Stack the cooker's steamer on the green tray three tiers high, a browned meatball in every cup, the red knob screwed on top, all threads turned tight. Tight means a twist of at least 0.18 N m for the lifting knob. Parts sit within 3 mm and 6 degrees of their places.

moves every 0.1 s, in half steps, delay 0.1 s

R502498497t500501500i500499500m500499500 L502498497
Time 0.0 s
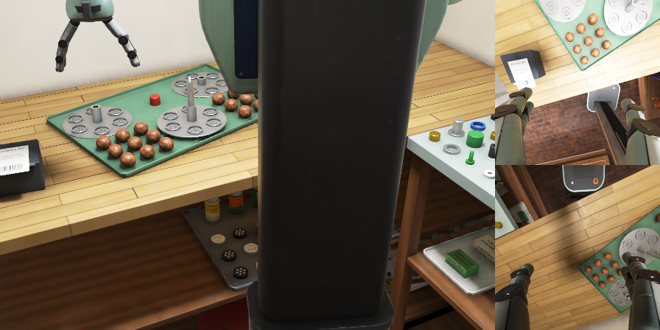C532 R535620598500600500400500491126t500425646i512574647m488574647e554587525 L426614539500600500600500509126t500575645i512426647m488426647e409496489

R517502499504514500500t500509500i500491500m500491500
R542506501509536501500t500512500i500488500m500488500
R558512502512554503500t500511500i500489500m500489500
R561514501514566504500t500508499i500490499m500490499
R556516494513574506500t500507500i500489500m500489500
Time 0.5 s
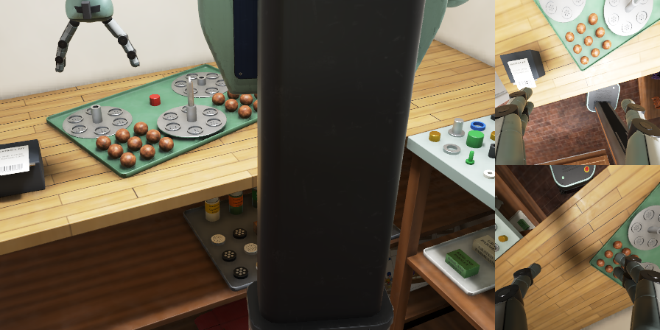C532 R543622599500600507402498520107t500437646i512561647m488561647e557592523 L426615539500600500600500509126t500575645i512426647m488426647e409496489

R550516485509578508500t500506500i500489500m500489500
R549518477506584509500t500506500i500488500m500488500
R551520476507588512500t500507500i500489500m500489500
R555522474507592512500t500507500i500489500m500489500
R557522475507594514500t500508500i500488500m500488500
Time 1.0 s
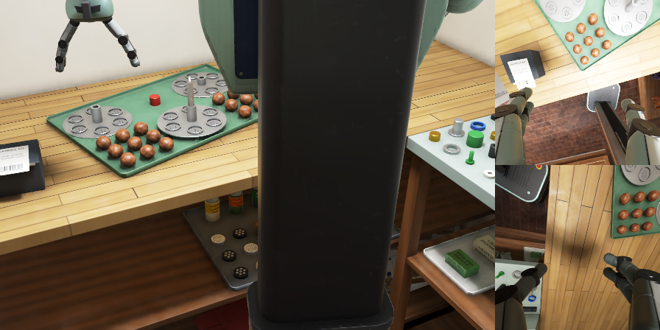C532 R558628594500599515451487586079t500448646i512544647m488544647e567604513 L426614539500600500600500509126t500575645i512426647m488426647e409496489

R559522471506598516500t500509500i500488500m500488500
R561522468505600518500t500509500i500490500m500490500
R562522466505600518500t500509500i500495500m500495500
R559522467505596518500t500509500i500496500m500496500
R557522468504596519500t500511500
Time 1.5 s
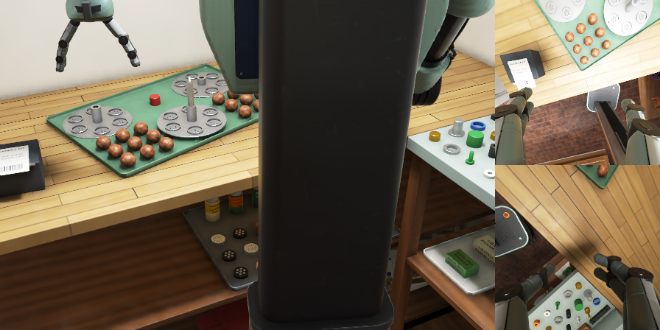C532 R574634587501598521539481590054t500460646i512532647m488532647e579612504 L426614539500600500600500509126t500575645i512426647m488426647e409496489

R556520469504592519500t500506499i500493499m500493499
R556522469504592519500t500503500i500499500m500499500
R553520470504586519500t500506499i500496499m500496499
R549518472505580518500t500502500i500502500m500502500
R546516473504574517500i500502500m500502500
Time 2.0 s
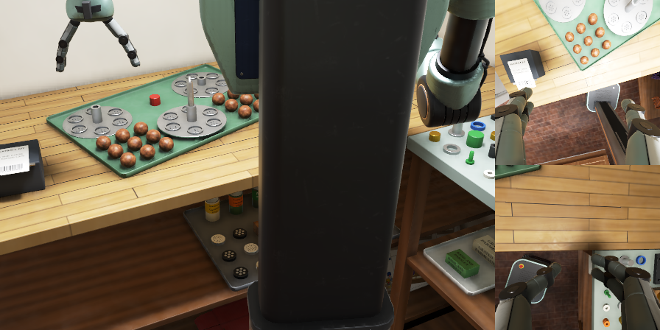C532 R588640580502597523594490533041t500469645i512527646m488527646e596616494 L426614539500600500600500509126t500575645i512426647m488426647e409496489

R540514476502566516500
R536512478503558514500
R525510483503542509500
R511504490
R502500497499504502500
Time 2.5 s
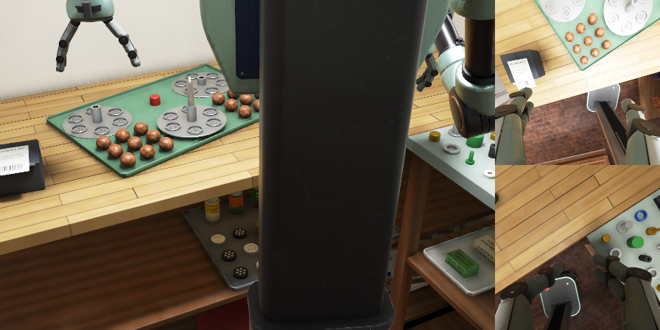C532 R595643575502597525600500490043t500469645i512530646m488530646e605616488 L426614539500600500600500509126t500575645i512426647m488426647e409496489

hold
hold
B500499502
B500498507
B500496515
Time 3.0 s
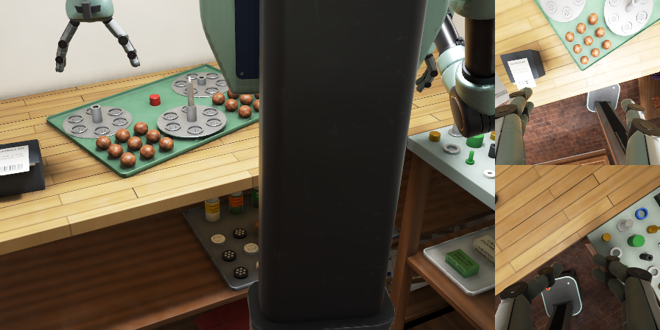C532 R595643575502597524600500490043t500469645i512530646m488530646e606616488 L426615539500600500600500509126t500575645i512426647m488426647e409496489

B501494523
B501491531
R501498498 B501489538
B501488545
B502486552
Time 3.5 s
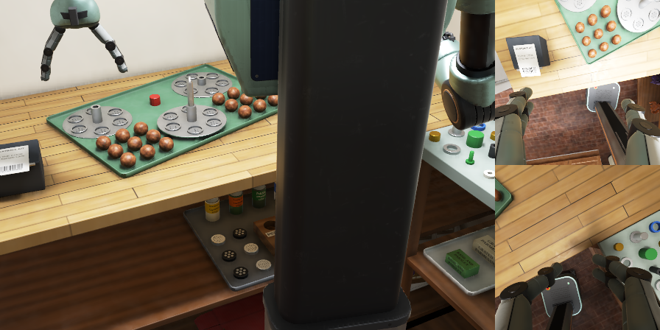C532 R584643583500597524600500501043t500469645i512530646m488530646e605616496 L420614528500600500598500520126t500575645i512426647m488426647e409496479

B502484557
B502482563
B502481569
B502480574
B503479576
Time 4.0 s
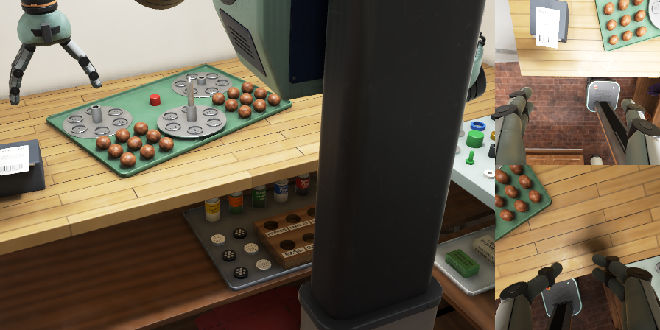C532 R556643596493597523596500527043t500469645i512530646m488530646e598616518 L412614501500600500590500544126t500575645i512426647m488426647e414496448

B503478579
B503477583
B503477584
B503476587
B503476585
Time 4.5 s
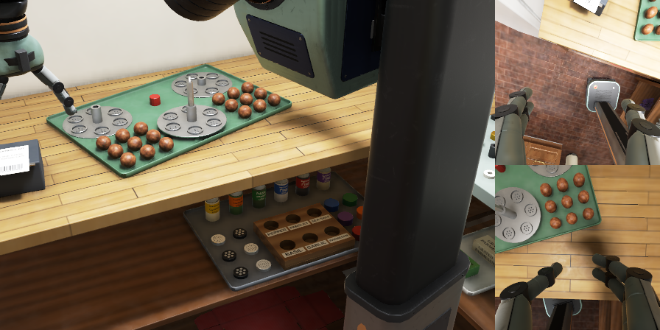C532 R525643601488597520586500552044t500469645i512530646m488530646e587616536 L411614471500600500574500567126t500575645i512426647m488426647e425496424

B503476586
B504476586
B503477583
B503477581
B503479576
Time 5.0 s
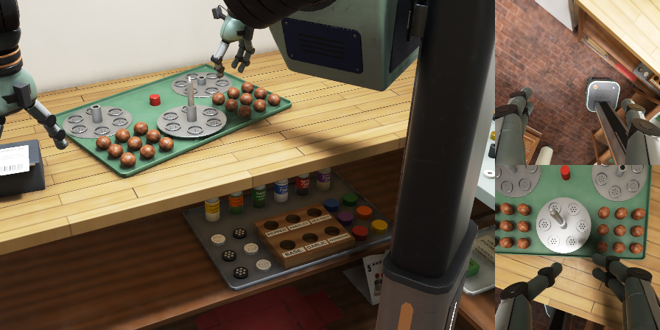C532 R485643596482597515563500577044t500469645i512530646m488530646e563616556 L421614435500600500548500588126t500575645i512426647m488426647e453496393

B503480575
B502481569
B502482565
B502484559
B502486553
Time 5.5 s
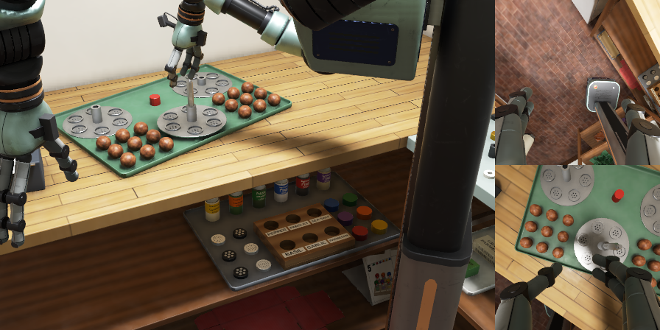C532 R457643583478597510542500591044t500469645i512530646m488530646e543616564 L436614412500600500524500597126t500575645i512426647m488426647e478496379

B501487545
B501489539
B501491532
B501493525
B500495517
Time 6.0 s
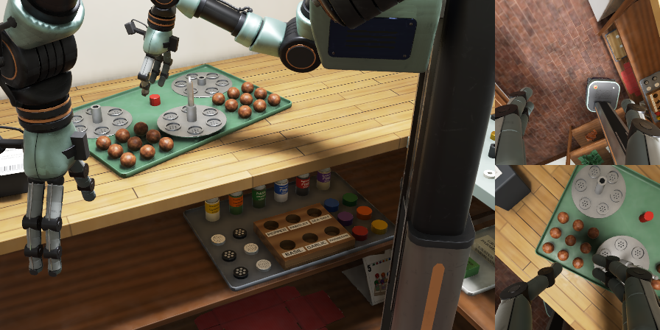C532 R444643574477597507529500596044t500469645i512530646m488530646e532616567 L446614401500600500511500599126t500575645i512426647m488426647e492496374

B500498509
hold
hold
hold
hold
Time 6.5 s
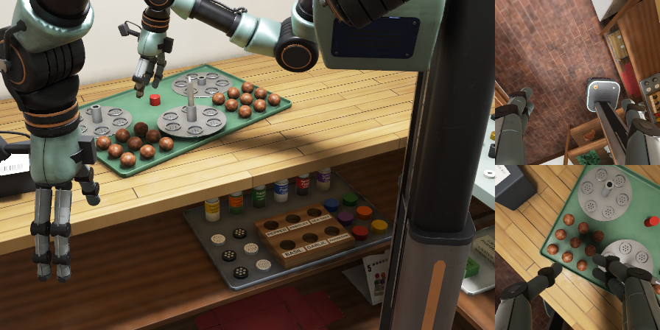C532 R443643572477597507528500596044t500469645i512530646m488530646e530616567 L448614400500600500509500600126t500575645i512426647m488426647e494496374

hold
R509510501499500497500
R516528501499500494500
R523558501497500493500
R531584501497498491500
R531596501498498489500
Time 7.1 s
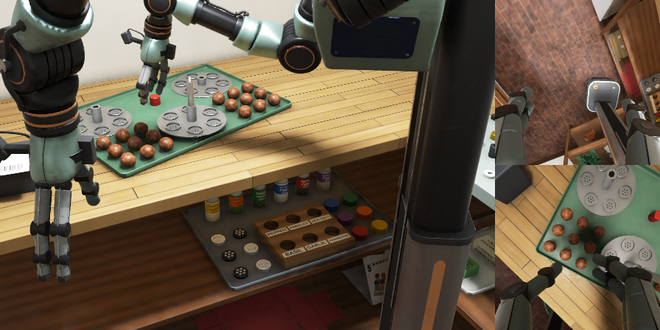C532 R446652572481598505528500596044t500469645i512530646m488530646e535617566 L448614400500600500509500600126t500575645i512426647m488426647e494496374

R531598501498500489500
R522578500497500493500
R514556500
R507526500500500500500
R504508500
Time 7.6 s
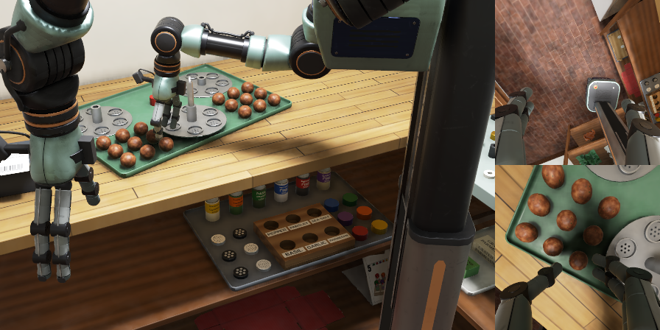C532 R452673572488599503527500596044t500469645i512530646m488530646e538619563 L448614400500600500509500600126t500575645i512426647m488426647e494496374

hold
hold
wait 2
R502496501
hold
hold
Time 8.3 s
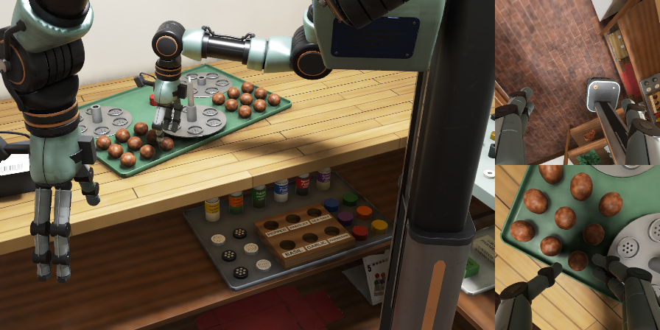C532 R452673572488599503527500596044t500469645i512530646m488530646e538619563 L448614400500600500509500600126t500575645i512426647m488426647e494496374

hold
R504518500
R504536500
R503538499t500504500i500497500m500497500
R500526500500498500500t500503500
R502514501t500511500i500489500m500489500
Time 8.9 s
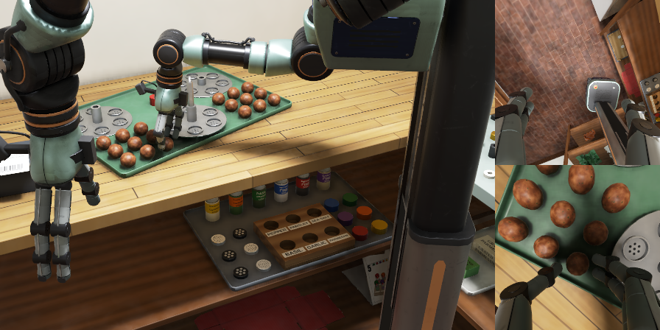C532 R452679572488599503527500596041t500470645i512529646m488529646e538619561 L448614400500600500509500600126t500575645i512426647m488426647e494496374

R502504501500500500500t500512500i500488500m500488500
Rt500512500i500488500m500488500
Rt500501499i500499499m500500499
Rt500504497i500497498m500499498
R503498502t500507496i500495497m500496497
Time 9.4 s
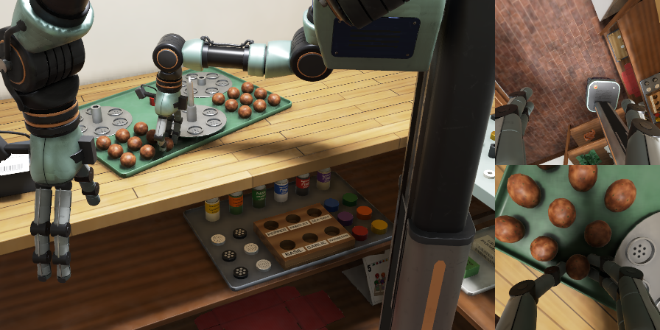C532 R452680572488599503526500596029t500476646i512523647m488522647e538619561 L448614400500600500509500600126t500575645i512426647m488426647e494496374

R506482506500502500500m500496498
R515464514500504500500t500509498i500493498m500494499
R534460536500510500500
R555464559500516500500
R566476571500518500500
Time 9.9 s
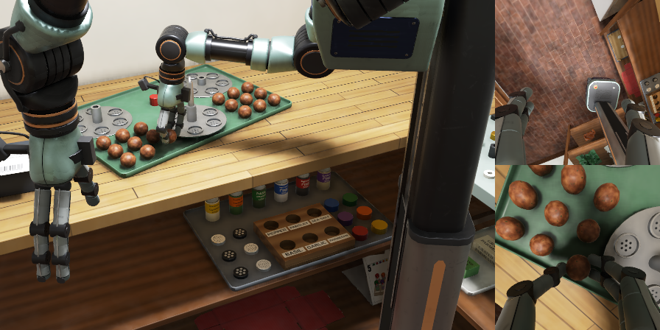C532 R457674578489599504532500595028t500477645i512523646m488522646e545617571 L447615399500600500509500600126t500575645i512426647m488426647e494496374

R564486570500518500500
R547500552500514500500
R527510532500508500500
R511510512
hold
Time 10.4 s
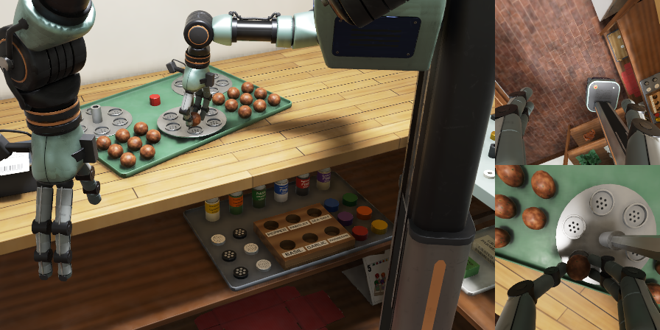C532 R469673591489599505543500590028t500477645i512523646m488522647e554610584 L448614400500600500509500600126t500575645i512426647m488426647e494496374

R501498498500500500500
hold
R503500499
R503510499
R503520499t500506499i500494499m500495499
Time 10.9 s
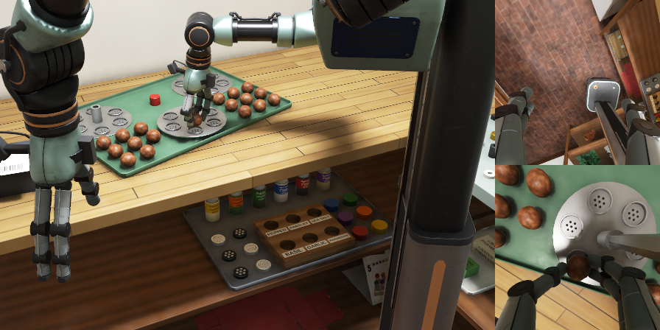C532 R469674591489599505543500590028t500477645i512523646m488522647e554610583 L448614400500600500509500600126t500575645i512426647m488426647e494496374

R500518500t500502500i500498500m500498500
R500510500t500499500i500501500m500501500
Rt500498500i500502500m500502500
R503500499t500497500i500504500m500504500
hold
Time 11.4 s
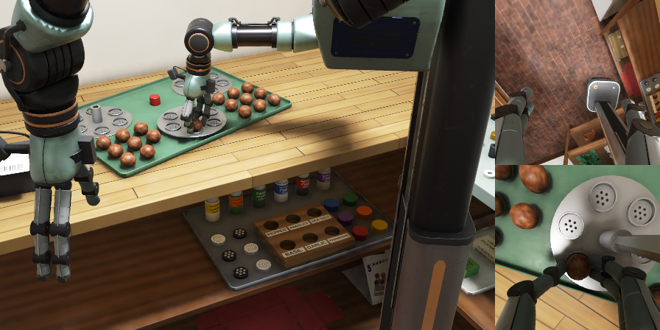C532 R468677591489599506543500590032t500475646i512525647m488524647e554611582 L448614400500600500509500600126t500575645i512426647m488426647e494496374

R503494499t500497500i500503500m500503500
R503478499t500495500i500503500m500504500
R499458497i500503500
R489438491498498499500m500503500
R475428484498494499500
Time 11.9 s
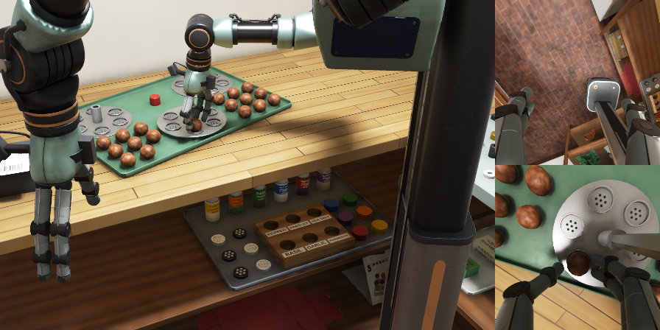C532 R468672591489599505542500591042t500470646i512529647m488529647e553610585 L448614400500600500509500600126t500575645i512426647m488426647e494496374

R452444474498486496500
R430470472497480493500
R407496482497474491500
R397516498498470489500
R405530517498472492500
